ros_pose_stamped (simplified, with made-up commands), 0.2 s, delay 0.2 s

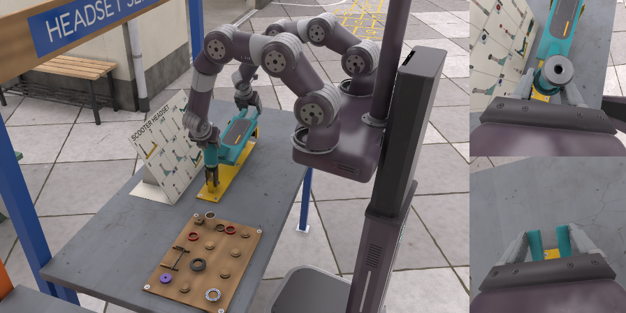R 552 -336 136, 9 -53 -84, -99 -16 0, 80. L 477 93 212, 20 -62 -76, -95 -30 -1, 51. Base. Camera -263 1145 1008, 43 -71 -55, -86 -51 -1
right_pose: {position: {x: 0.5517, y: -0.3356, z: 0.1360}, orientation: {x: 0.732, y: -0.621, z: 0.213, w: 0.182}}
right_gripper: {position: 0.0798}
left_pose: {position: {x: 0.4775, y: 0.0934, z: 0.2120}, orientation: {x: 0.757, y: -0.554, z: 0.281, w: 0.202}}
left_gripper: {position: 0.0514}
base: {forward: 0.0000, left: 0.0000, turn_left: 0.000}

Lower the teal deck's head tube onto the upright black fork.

right_pose: {position: {x: 0.5522, y: -0.3370, z: 0.1325}, orientation: {x: 0.731, y: -0.621, z: 0.216, w: 0.183}}
right_gripper: {position: 0.0696}
left_pose: {position: {x: 0.4762, y: 0.0956, z: 0.2087}, orientation: {x: 0.758, y: -0.556, z: 0.279, w: 0.199}}
left_gripper: {position: 0.0410}
base: {forward: -0.0002, left: 0.0000, turn_left: 0.000}
